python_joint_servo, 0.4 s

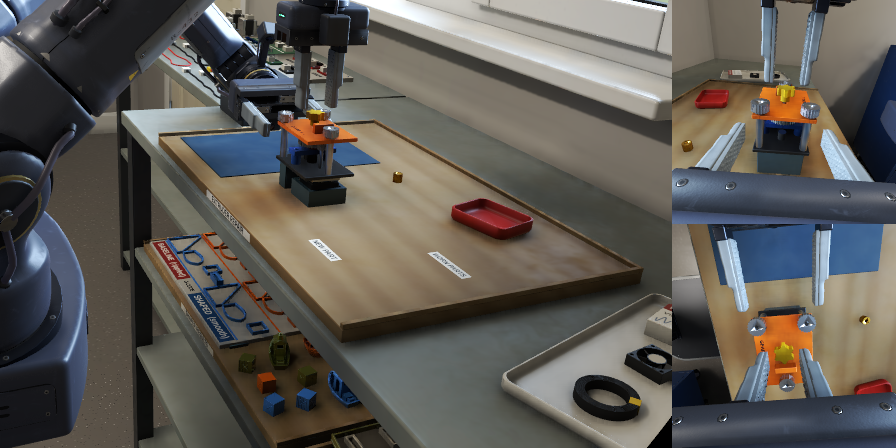R joints -24 55 25 61 -35 84 -39, 510 80 146, 0 0 -100, 100 0 0, 32. L joints 22 49 2 85 55 83 43, 510 141 92, -1 -99 -14, -100 1 0, 82. Torso joints 409. Camera 37 -844 405, 45 80 -39, 89 -46 8
right.servo_j([-0.424, 0.954, 0.434, 1.057, -0.608, 1.465, -0.685])
right.gripper.move(0.032)
left.servo_j([0.384, 0.864, 0.038, 1.478, 0.952, 1.457, 0.752])
left.gripper.move(0.082)
torso.move(0.409)

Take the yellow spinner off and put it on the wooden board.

right.servo_j([-0.415, 0.963, 0.427, 1.088, -0.614, 1.426, -0.676])
left.servo_j([0.359, 0.891, 0.052, 1.501, 0.971, 1.402, 0.726])
